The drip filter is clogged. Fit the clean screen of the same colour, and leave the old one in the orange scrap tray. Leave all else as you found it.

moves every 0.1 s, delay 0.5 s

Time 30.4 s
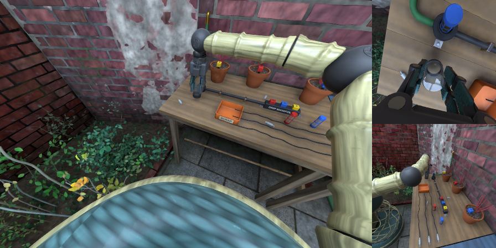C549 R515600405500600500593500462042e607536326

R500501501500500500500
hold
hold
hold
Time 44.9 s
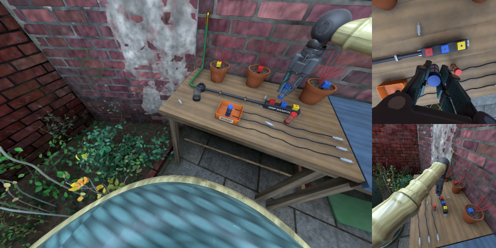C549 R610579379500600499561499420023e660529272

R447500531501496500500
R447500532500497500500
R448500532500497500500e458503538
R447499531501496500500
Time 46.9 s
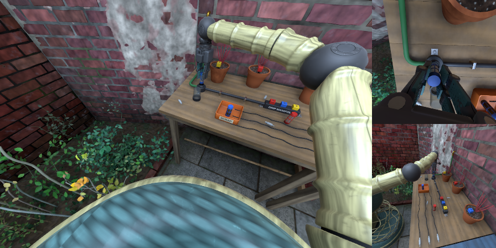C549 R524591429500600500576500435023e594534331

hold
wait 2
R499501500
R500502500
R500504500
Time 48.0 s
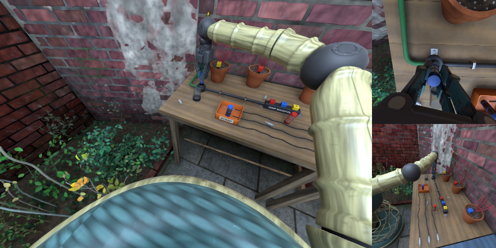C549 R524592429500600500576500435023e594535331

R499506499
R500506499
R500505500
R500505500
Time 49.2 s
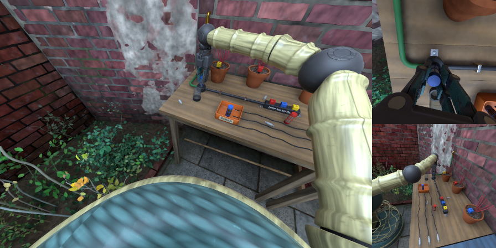C549 R524597430500600500576500435023e595537331

R500500500500500500521
hold
hold
hold
R499495500
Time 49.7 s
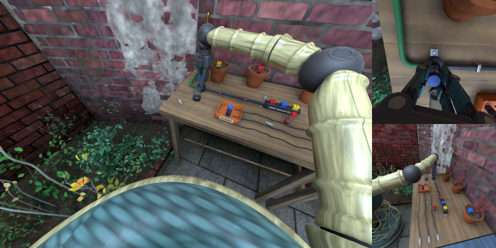C549 R524597429500600500576500435023e595537331

R499485500
R499475498500499500526
R499470495500495500500
R496472487500492500500
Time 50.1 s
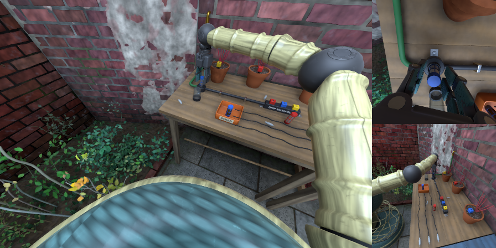C549 R524597429500600500576500435044e595537331

R490480471500489500500
R484491456500487500500
R483500450500486500500
R485508456499487500500
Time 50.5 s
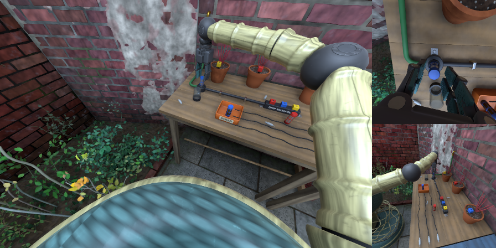C549 R524588429500600500578500438062e594533330

R490515472499491500500
R495515487499494501500
R498510495
hold
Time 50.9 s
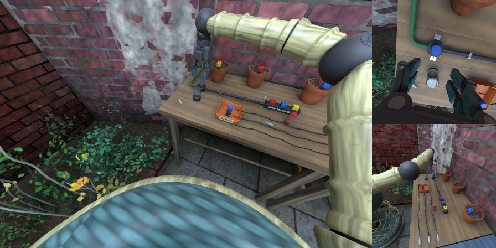C549 R518583412500600501588500453070e602528325

hold
hold
hold
R500510500
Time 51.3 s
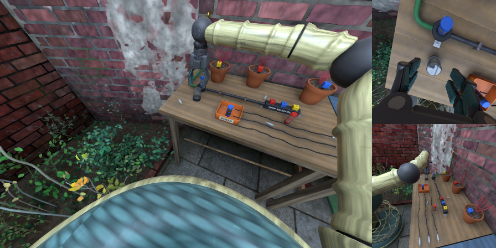C549 R515588404500600500593500462070e606529324

R500521500
R500529500
R500529500
R500524499
R500516500
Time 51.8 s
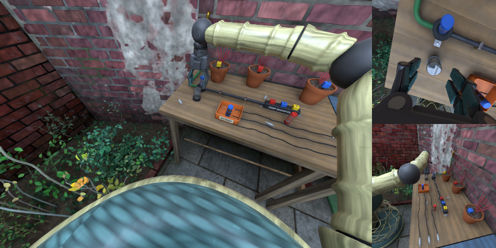C549 R515589404500600500592500462070e606530324

R500508500
hold
hold
R500500500500500500460
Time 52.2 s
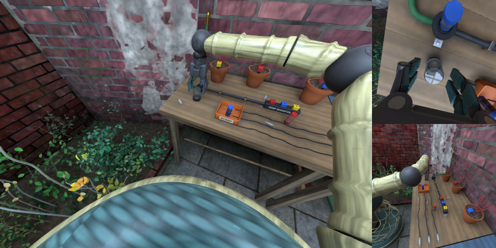C549 R515600404500600500592500462070e607536325

R500500500500500500460
R500500500500500500460
R500500500500500500460
R500500500500500500490
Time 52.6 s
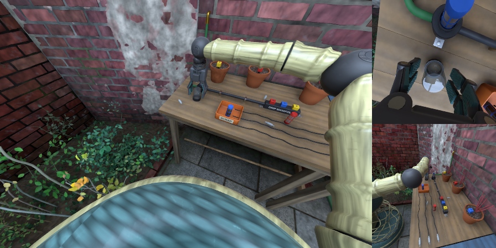C549 R515604404500600500592500462070e607537326

R500500500500500500490
R500500500500500500490
hold
hold
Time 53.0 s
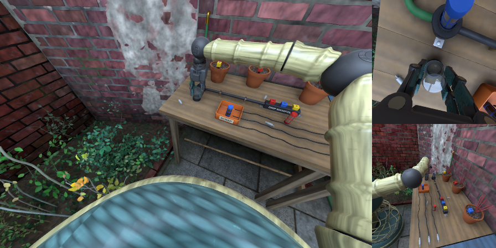C549 R515604404500600500592500462042e607537326

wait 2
R500490500
R500479500
R500464500500496499500
R500455501500492500500
R502450507500489500500
R505454516500487500500
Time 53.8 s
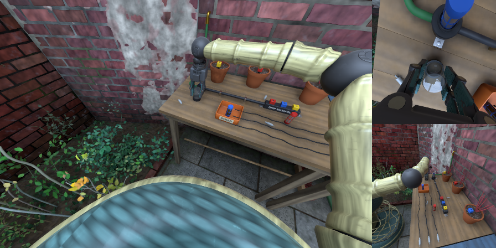C549 R515602404499600500592500462042e607536325

R508467528500487500500
R512483538500488500500
R515496542500489499500
R514502541501489499500
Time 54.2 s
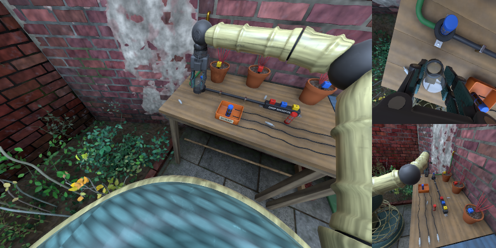C549 R516584406500600500596500472042e605528324

R510506531501491499500
R506508518501495499500
R503506508501498500500
R501502502501499500500
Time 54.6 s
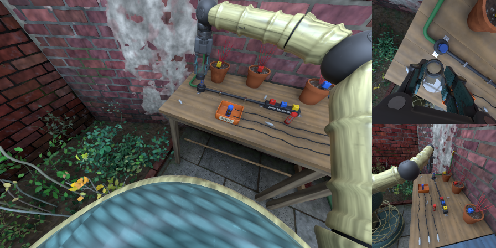C549 R521575420499600499599500490042e597528327

R500500500
hold
hold
hold
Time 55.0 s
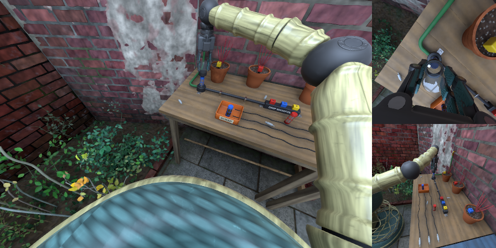C549 R524577429500600500600500499042e592532330

R499508500
R499516500
R500522500
R501522500
R500522499
